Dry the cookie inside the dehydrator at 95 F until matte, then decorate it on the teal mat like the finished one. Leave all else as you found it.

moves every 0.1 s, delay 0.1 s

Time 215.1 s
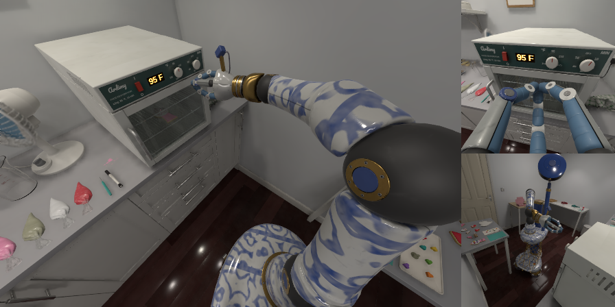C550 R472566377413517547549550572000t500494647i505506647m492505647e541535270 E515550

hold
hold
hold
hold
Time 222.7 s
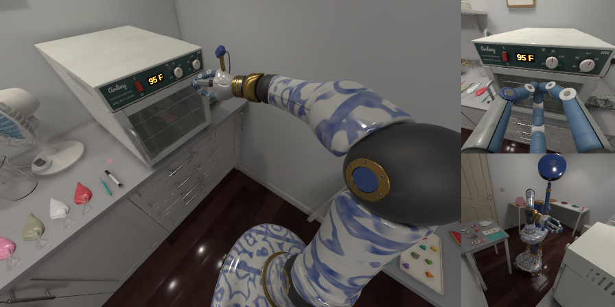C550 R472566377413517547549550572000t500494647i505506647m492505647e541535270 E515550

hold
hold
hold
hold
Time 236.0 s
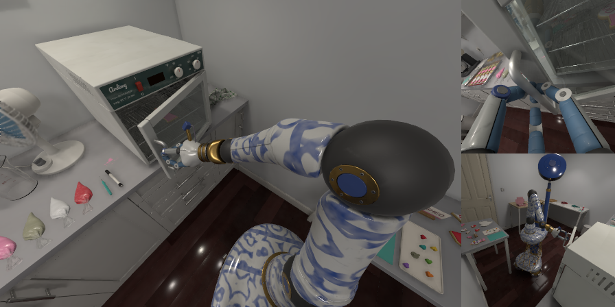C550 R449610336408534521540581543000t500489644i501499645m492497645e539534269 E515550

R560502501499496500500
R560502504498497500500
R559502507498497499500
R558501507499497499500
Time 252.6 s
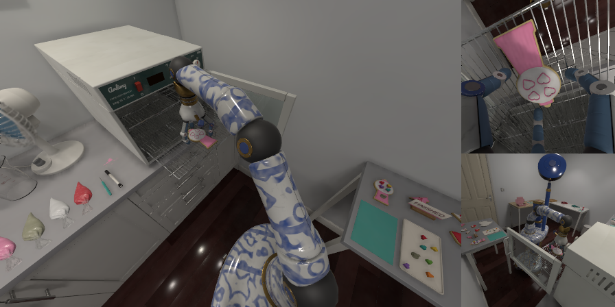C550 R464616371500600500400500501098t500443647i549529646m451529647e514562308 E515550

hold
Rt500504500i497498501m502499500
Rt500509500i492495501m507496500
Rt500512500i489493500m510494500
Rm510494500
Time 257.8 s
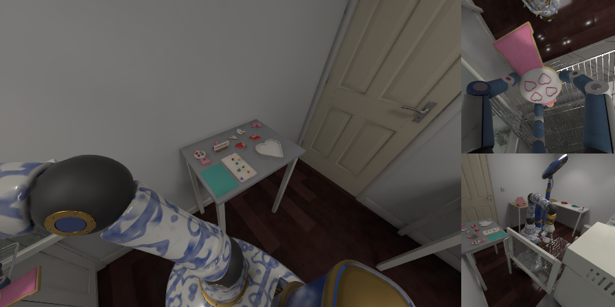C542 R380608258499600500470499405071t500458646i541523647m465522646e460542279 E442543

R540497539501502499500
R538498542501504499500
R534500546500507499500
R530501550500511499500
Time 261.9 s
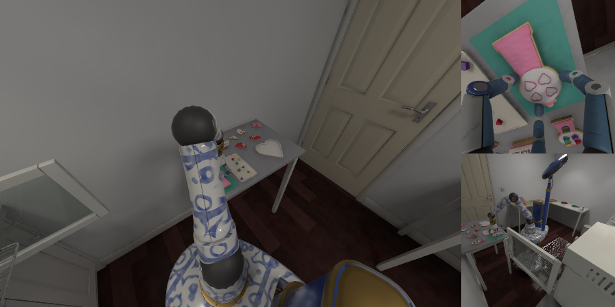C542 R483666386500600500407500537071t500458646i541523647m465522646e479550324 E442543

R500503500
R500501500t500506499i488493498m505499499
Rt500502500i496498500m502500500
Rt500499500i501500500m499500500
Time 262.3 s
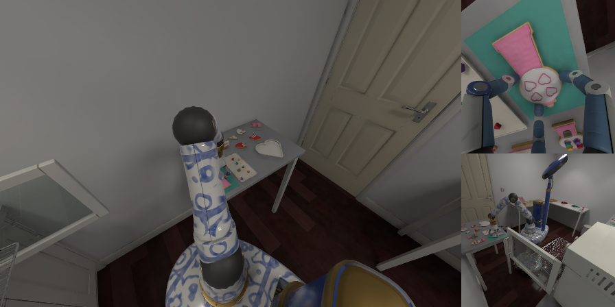C542 R483668386500600500407500537072t500458646i542524647m465522646e479551325 E442543

Rt500499500i501500500m499501500
Rt500498500i501500500m498501500
Rt500497500i502501500m498502500
Rt500493500i505503500m494504500
Rt500490500i507505500m490505500
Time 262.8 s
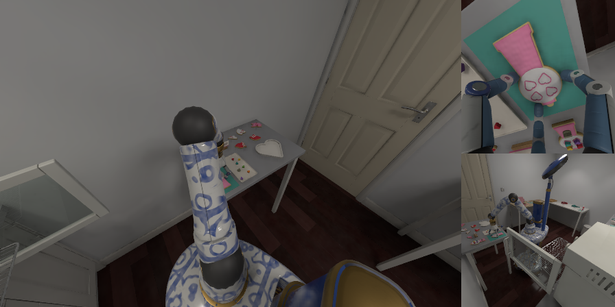C542 R483668386500600500407500537077t500455647i544525647m463523646e479551325 E442543

Ri505503500
Ri501501500
R500498500i498499500
R500488500m499500500
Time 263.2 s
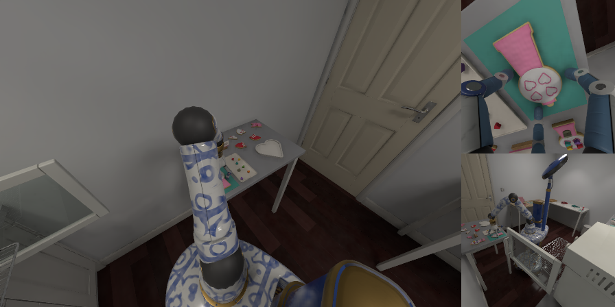C542 R483668386500600500407500537093t500446647i549528647m454527646e479551325 E442543

R501476500500501500500
R506468502500503500500
R514467505500507500500
R528476513500515500500
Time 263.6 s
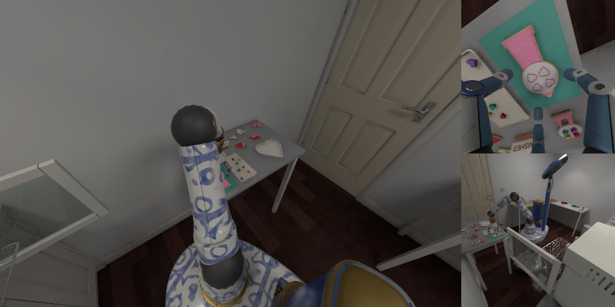C542 R485657387500600501408500540092t500446647i547527647m454527646e481547319 E442543

R541487519499521500500
R544494520499522500500
R540496518500521500500
R530497513501516500500
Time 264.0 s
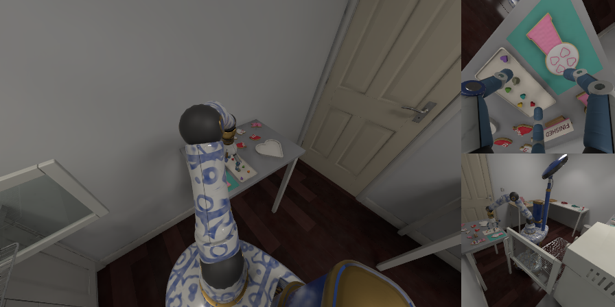C542 R501652394500600499423500564092t500446647i547527647m454527646e485550325 E442543

R520498509501510500500
R510498504500505500500
hold
R500500500
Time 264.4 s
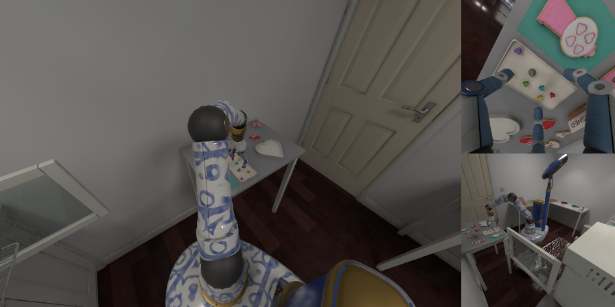C542 R508651397500600500433500574092t500446647i547527647m454527646e487552327 E442543

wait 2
Rt500499500i501501500m498501500
Rt500492502i506504501m493504502
Rt500482502i515509501m484509502
Rt500478501i520512500m479511500
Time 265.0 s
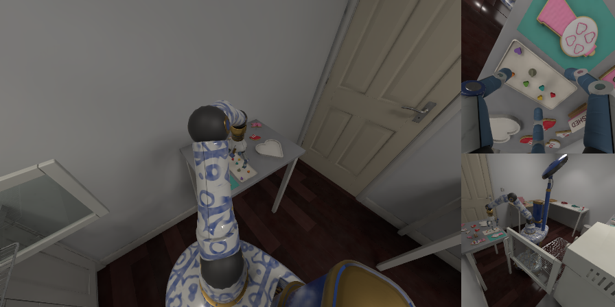C542 R508651397500600500433500574109t500437648i553531648m446532648e487552327 E442543

Rt500480498i518510498m483509498
Rt500489498i510506498
hold
hold
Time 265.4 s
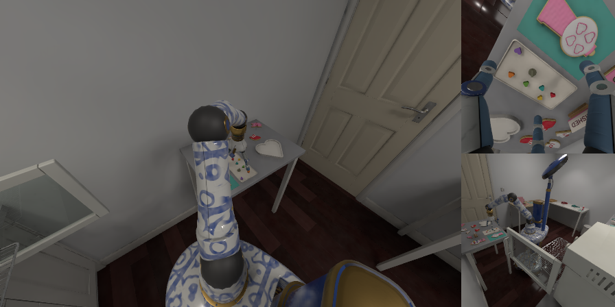C542 R508651397500600500433500574142t500418647i570541647m430540647e487552327 E442543

Rm499501500
R501501498500502500500t500510500i495497500m505497500
R503503494500506500500t500513500i490494500m511494500
R504505490500510500500t500511500i490494500
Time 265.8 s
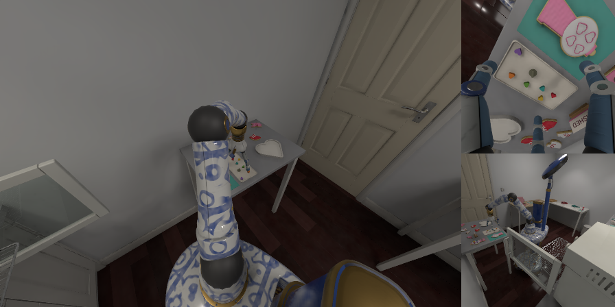C542 R509652396500600500436500577134t500427647i565538647m435538647e487551327 E442543

R505506488500512500500t500508500i490494500m510495500
R505507487500513500500t500506500i490494500m510494500
R506507486500513500500t500505500i490494500m510494500
R506507486500513500500t500505500i490494500m510494500e495497496
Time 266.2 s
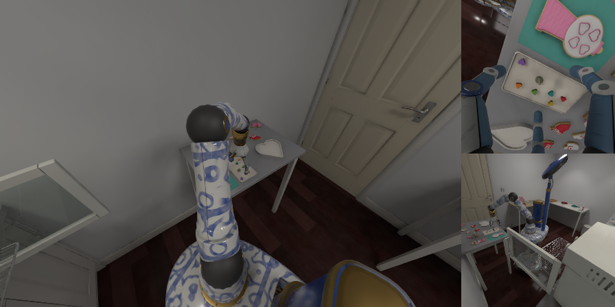C542 R511655391500600500451500587108t500436647i553531647m447530647e486550325 E442543

R506507486500513500500t500506500i490494500m510494500
R505508487500513500500t500507500i490494500m510494500
R505507487500513500500t500508499i490494498m510494498
R505507487500513500500t500509499i490494494m510494494
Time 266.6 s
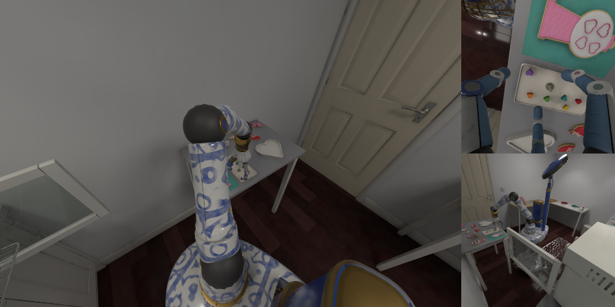C542 R513658385500600501469499595085t500444647i541524646m459524646e485549323 E442543

R505507487499512500500t500509500i490494491m510494491
R505509490499509500500t500509500i489494488m511494488
R503511494500506500500t500511495i490494491m510494491
R501510497t500512491i491495495m510495495
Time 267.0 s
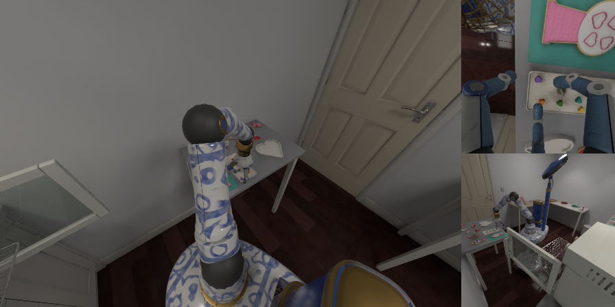C542 R515662381500600500482500598056t500456646i527516634m472516634e485549323 E442543

R500505499t500512488i491495498m509495498
Rt500512491i495497500m505497500
Rt500509495i496497500m504498500
Rt500507498i496498500m504498500
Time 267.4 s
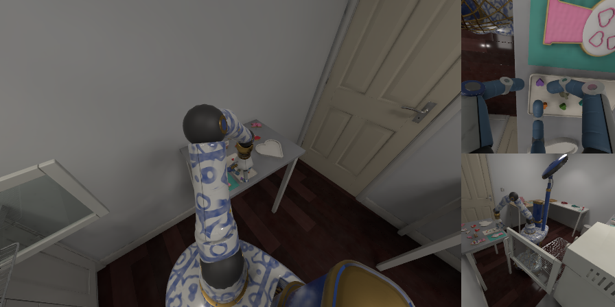C542 R515663380500600500483500598034t500471634i520511633m480512633e485549324 E442543

Rt500505499
Rt500505500
Rt500505500m501499500
Rt500502499i499499499m501499499
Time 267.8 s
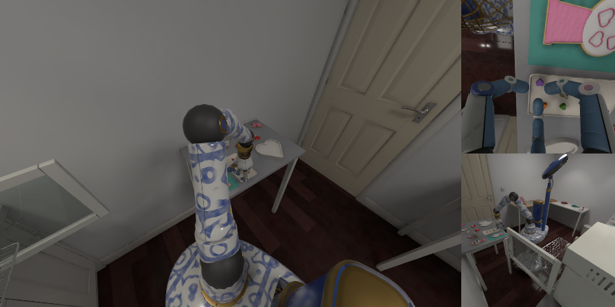C542 R515663380500600500483500598025t500477633i517510633m483510633e485549324 E442543

Rt500503498i496497498m504497498
Rt500500499i499500500m501500500
Rt500502500i497499499m503499499
Rt500501501i502501501m498501501
Rt500502501
hold
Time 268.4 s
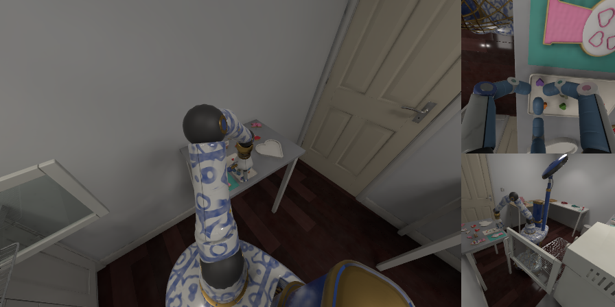C542 R515663380500600500483500598021t500480632i516509632m484509632e485549324 E442543

hold
R499506502
R498511503500499500500
R498512503
R499509501
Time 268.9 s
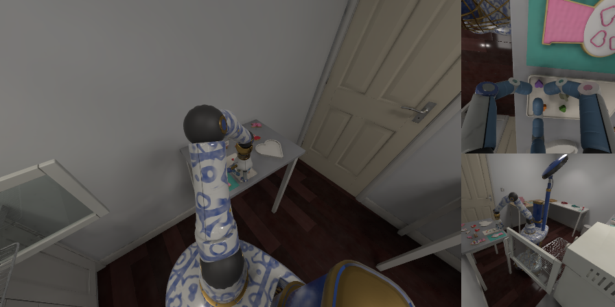C542 R515666381500600500482500598022t500481633i516509632m484509632e485551326 E442543

R500508500
R500507500
R500505500
hold
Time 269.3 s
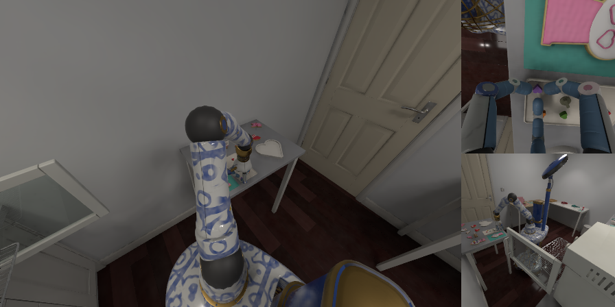C542 R515669381500600500482500598022t500481633i516509632m484509632e485552328 E442543

hold
Rt500503500i498499500m502499500
Rt500505500i496498500m504498500
Rt500505500i496498500
Rt500504500i496498500m504498500
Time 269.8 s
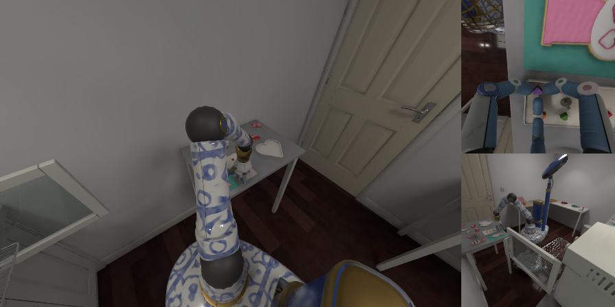C542 R515670381500600500482500598016t500484633i514508633m486508632e485552328 E442543

Rt500504500i496498500m504498500
Rt500504500i496498500m504498500
Rt500504500i496498500m504498500
Rt500505500i496497500m504497500
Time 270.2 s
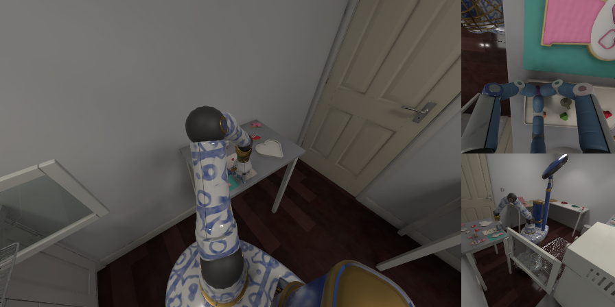C542 R515670381500600500482500598007t500489633i510506633m490506633e485552328 E442543

Rt500501499i498498498m503498498
Rt500502497i496497496m504497496
hold
Rm504498496
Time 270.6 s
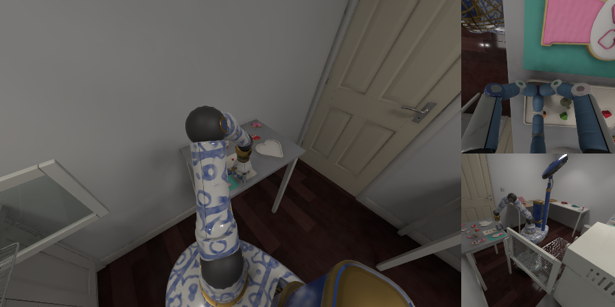C542 R515670381500600500482500598007t500489633i510505633m490505633e485552328 E442543

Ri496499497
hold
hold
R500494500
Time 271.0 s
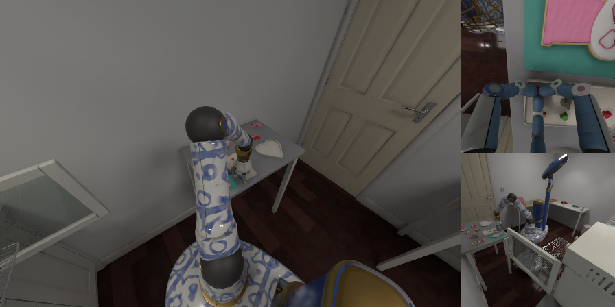C542 R515670381500600500482500598007t500489633i510506633m490506633e485552328 E442543

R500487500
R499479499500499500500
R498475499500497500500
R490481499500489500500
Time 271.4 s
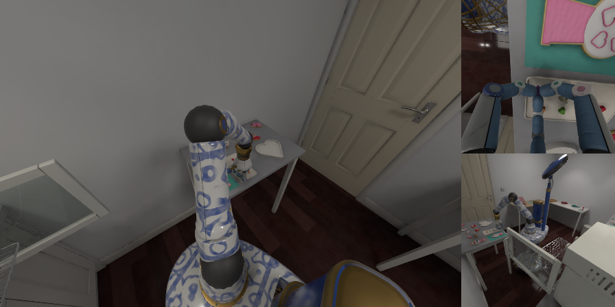C542 R514663381500600500481500598006t500489632i509506632m490505632e485549323 E442543

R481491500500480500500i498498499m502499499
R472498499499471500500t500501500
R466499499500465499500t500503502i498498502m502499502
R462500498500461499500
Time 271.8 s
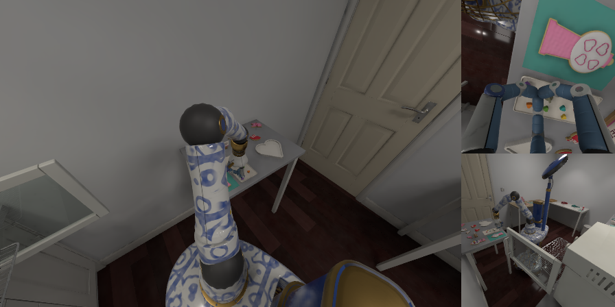C542 R505660381500600500450500586001t500491631i507504631m493504631e484547319 E442543

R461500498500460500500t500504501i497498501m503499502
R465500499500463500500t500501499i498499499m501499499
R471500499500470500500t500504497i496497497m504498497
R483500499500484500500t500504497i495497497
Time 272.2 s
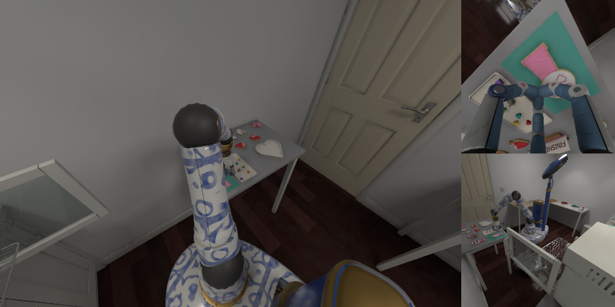C542 R490660380501600500412500547000t500492634i507504634m493504633e482545317 E442543

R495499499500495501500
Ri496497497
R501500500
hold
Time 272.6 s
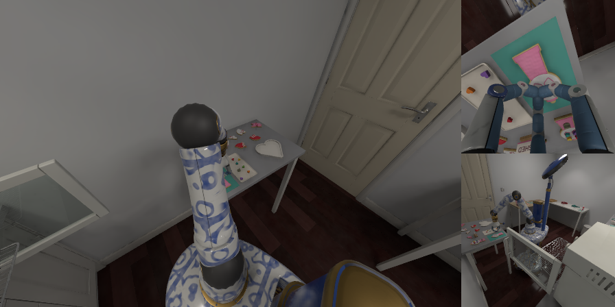C542 R487659380500600500408500538000t500493633i506504634m493504633e482545317 E442543

R501500500
R510500500500504500500t500500498i499499497m501499498
R521500501500509500500t500494499i505502498m495503499
R535501502500516500500t500489500i510505500m491505500
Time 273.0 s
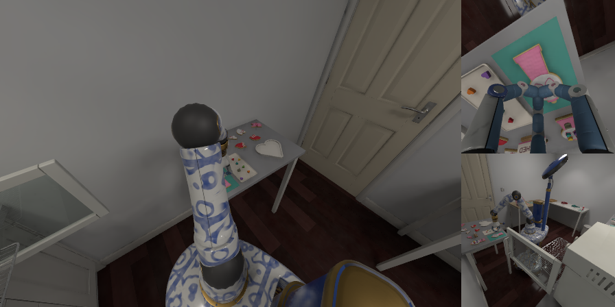C542 R490660380500600500409500542000t500492633i506504633m493504632e483545317 E442543

R545501502500521500500t500490500i509505500
R548502502500522500500m494504501
R543502502500519500500
R530506501500513500500
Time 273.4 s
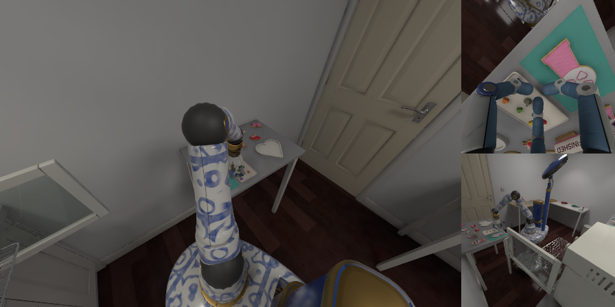C542 R508660381499600500425499566020t500482633i515509632m485509633e488547321 E442543

R517511501500508499500
R507509501
hold
R500500499500500500500
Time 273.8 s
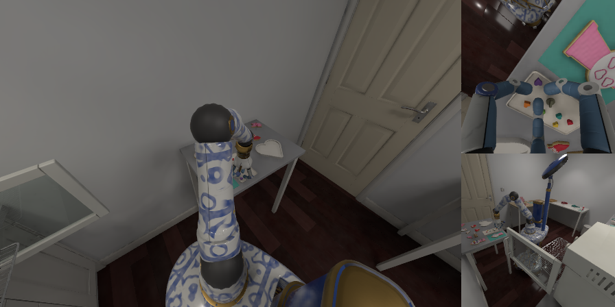C542 R515664381500600500432500574022t500481632i516509632m484510633e489549323 E442543

hold
hold
R499505500t500503500i499499500m502498500
R499511500500501500500t500502500m502499499
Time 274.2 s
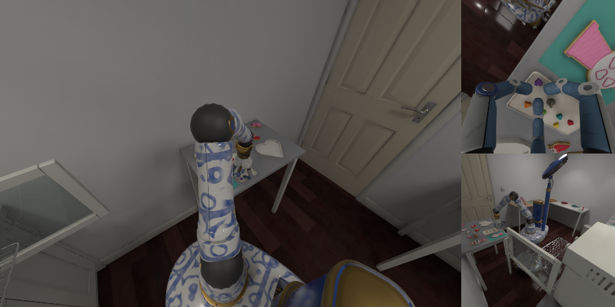C542 R515664381500600500432500574021t500482632i516509632m484510633e489549324 E442543

R499512500t500503498i497498498m504497497
R499508500t500500499i499500500m501500500
R499507499t500502499i498499499m503498499
R500507500i498499499m502499499
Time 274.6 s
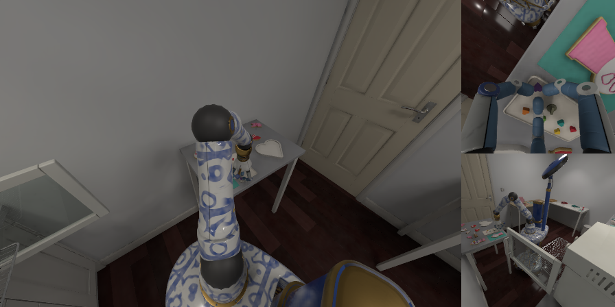C542 R514669381500600500433500574016t500484631i514508632m487508632e489550326 E442543

R500504500t500500501i499499501m500500501
Ri499499500m501499500
Rt500501500i498499500m502499500
Rt500504501i497498501m503498501
Ri497498501m503498501
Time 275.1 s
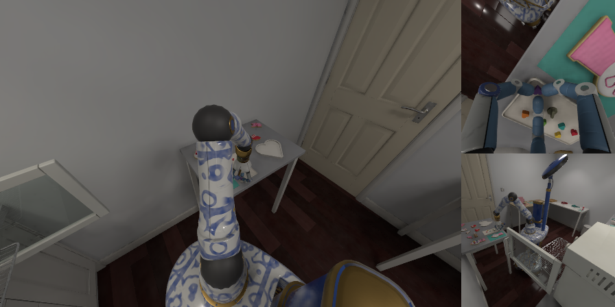C542 R514670381500600500433500574012t500485632i512507632m489507631e489551327 E442543

Rt500504501i497498501m503498501
R500500500t500505500i496498500m504498500
Rt500501499i499499499m501499499
Rt500502497i496498496m504498496
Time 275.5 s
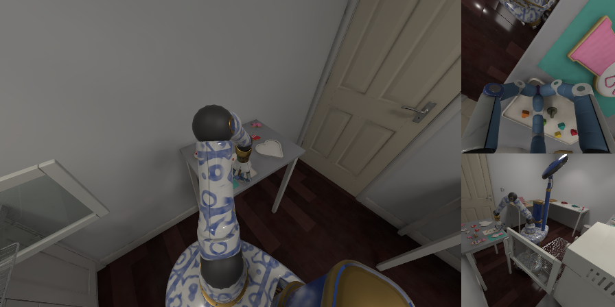C542 R514670381500600500433500574007t500489634i510506634m491506634e489551327 E442543

Rt500502497m504497496
Rm504498497
hold
hold
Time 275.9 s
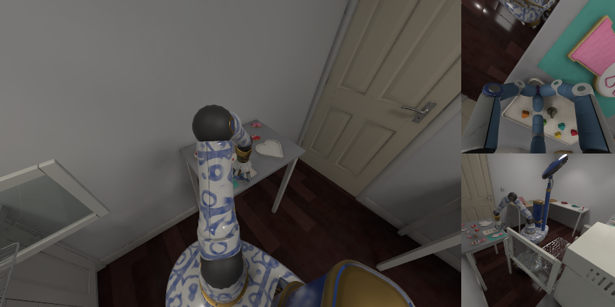C542 R514670381500600500433500574007t500488633i510506633m490505633e489551327 E442543

R500495500
R500490500
R500484500
R498481500500499500500
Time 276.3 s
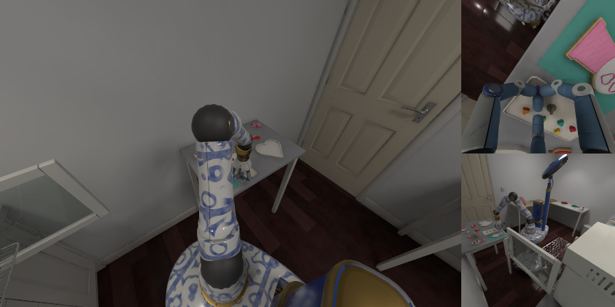C542 R514666381500600500433500574007t500488633i510506633m490505633e489549324 E442543

R490482499500495500500
R480486499500489500500
R466492499500481500500
R457497499499475500500
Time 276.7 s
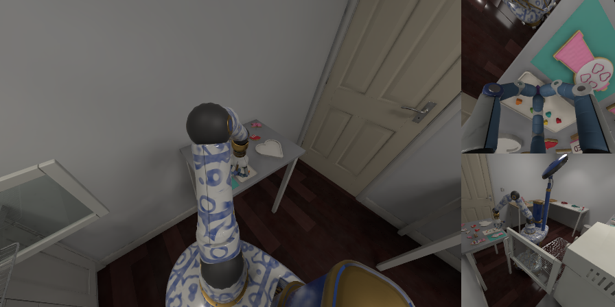C542 R506660381500600501422500562007t500488633i510506633m490505633e487546319 E442543

R453500499499474500500
R454500500500475500500
R461500500500478500500
R469500500500482500500
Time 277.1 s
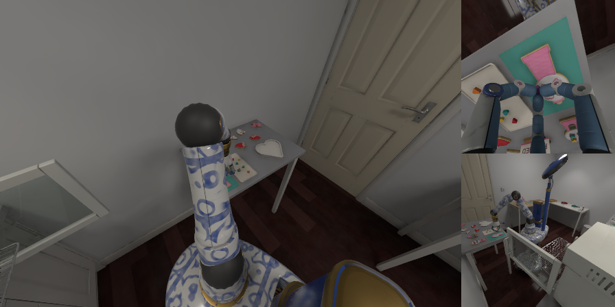C542 R487660381500600500405500531007t500488633i510506633m490505633e483546318 E442543

R479505500500488501500
R488509499500494501500
R496507499
R499502500500499500500
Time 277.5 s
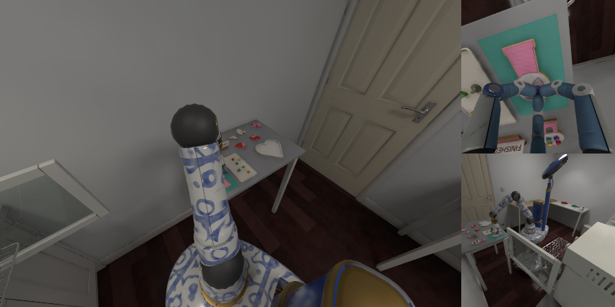C542 R481663381500600500402500519007t500488633i510506633m490505633e481547318 E442543

hold
hold
hold
R500505500
R500509501
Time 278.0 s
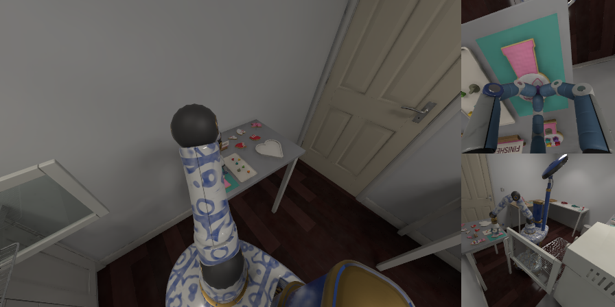C542 R481663381500600500402500519007t500488633i510506633m490505633e481547319 E442543

R500509501500499500500
R500507500
R501506500
R501505500
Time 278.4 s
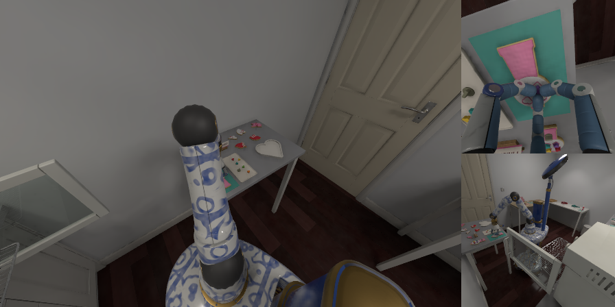C542 R481667381500600500402500518007t500488633i510506632m490505633e480548321 E442543

R500503500
hold
hold
Rt500502499i497499499
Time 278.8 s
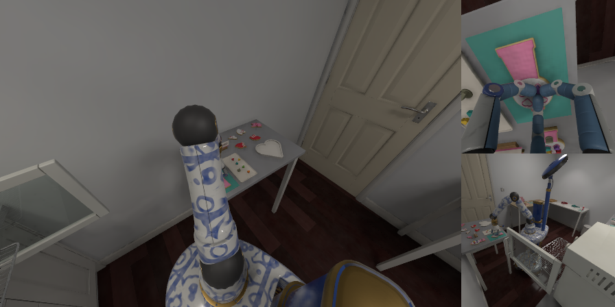C542 R481668381500600500402500518007t500488633i510506632m490505633e480549322 E442543

Rt500501499i499499499m501499499
Rt500499500i501500500m499500500
Rt500498500i501501500m499501500
Rt500497500i502501500m498501500
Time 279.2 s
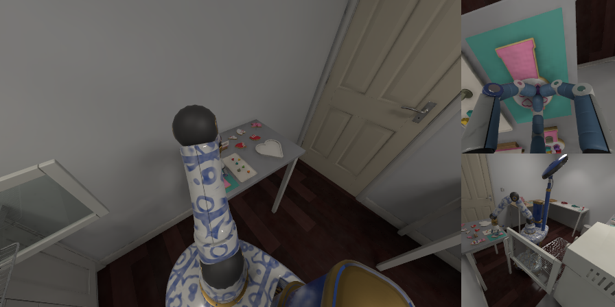C542 R481668381500600500402500518008t500487633i511506632m490505633e480549322 E442543

Rt500497500i503502500m496502500
Rm497502500
hold
R500498500
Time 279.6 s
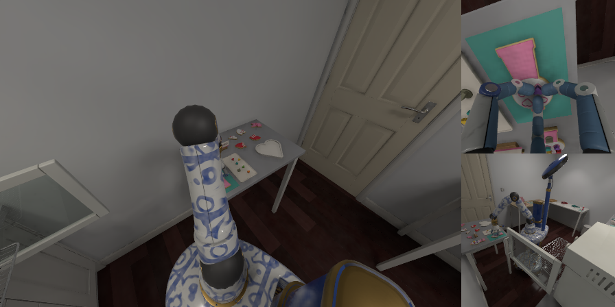C542 R481668381500600500402500518015t500485633i513507632m487507633e480549322 E442543

R501489500500501500500
R504481502500502500500t500498500i502501500m498501500
R513484507500509500500
R523492513500517500500
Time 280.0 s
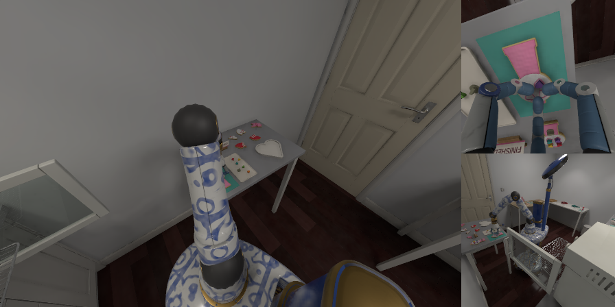C542 R484662382500600500403500523018t500483633i515508633m486508633e482547320 E442543

R534496519500524500500
R541498522500528500500
R543498523500530500500
R540499522500529500500
